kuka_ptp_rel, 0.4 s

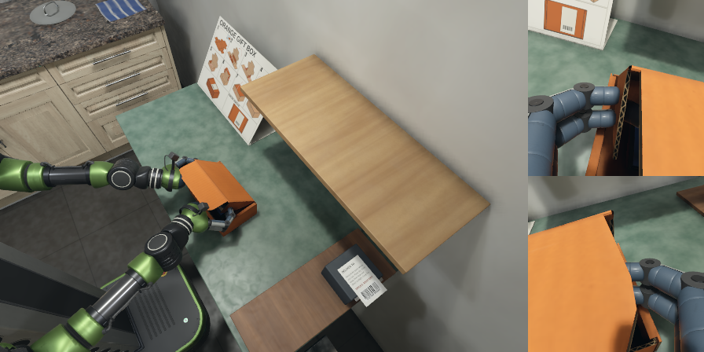R joints -22 -24 104 67 -14 40, 492 -95 106, 91 -10 -40, -14 -99 -9, 0, tips 0 -10 127, 12 6 129, -12 6 129. L joints -26 -23 106 34 -12 75, 490 82 111, 89 13 -44, 19 -98 8, 0, tips 0 10 127, 12 -4 130, -12 -6 129. Torso joints 789. Base. Camera 349 -474 925, 30 44 -85, 83 -55 1

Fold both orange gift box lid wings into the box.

R: PTP_REL {A1 -0.07, A2 -0.09, A3 0.07, A4 0.10, A5 0.09, A6 -0.11}
R: SET_index({index_x 0.0, index_y -1.1, index_z -1.2})
L: PTP_REL {A1 -0.06, A2 -0.09, A3 0.07, A4 -0.06, A5 0.08, A6 0.06}
L: GRIP(5.8)
L: SET_thumb({thumb_x 0.0, thumb_y 8.1, thumb_z 2.2})
L: SET_index({index_x 0.0, index_y -15.8, index_z 7.6})
L: SET_middle({middle_x 0.0, middle_y -5.2, middle_z 1.0})
